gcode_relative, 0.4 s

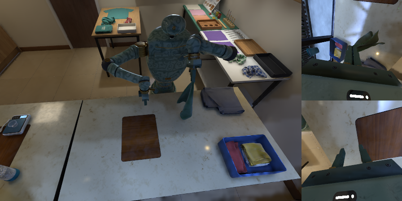R 461 -244 149, 0 0 -100, 100 1 0, 43. L 520 55 403, 55 1 -83, -83 -1 -55, 2. Base. Camera 1100 -263 981, -61 6 -79, 11 99 -1

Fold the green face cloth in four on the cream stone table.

T2 G91 G1 X0.0 Y0.0 Z0.0 A0.0 B0.0 C0.0 S0.0
